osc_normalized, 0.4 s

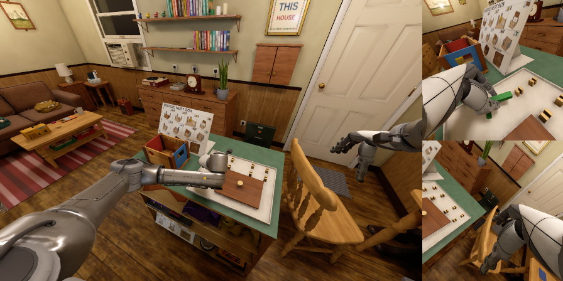R 535 -345 345, 0 0 -100, 100 0 0, 104, tips 9 -10 133, 25 112 135, 7 113 135, -11 113 131. L 679 126 71, 36 -15 -92, -45 -89 -3, 4, tips 16 -34 135, 18 -60 136, 7 -48 70, -11 -45 62. Base. Head 11 37. Camera 141 14 675, 78 16 -61, 20 -98 0

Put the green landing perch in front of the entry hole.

[-0.001, 0.002, 0.001, 0.000, 0.000, 0.000, -1.00, 0.000, 0.000, 0.000, 0.000, 0.000, 0.000, 0.000, 0.000, 0.000, 0.000, 0.000, 0.000, -0.302, 0.266, 0.149, 0.284, 0.167, -0.621, 1.00, 0.005, -0.027, -0.009, 0.000, 0.014, -0.008, 0.000, -0.006, -0.009, 0.000, -0.006, -0.006, 0.000, 0.000, 0.000, 0.000, 0.000]
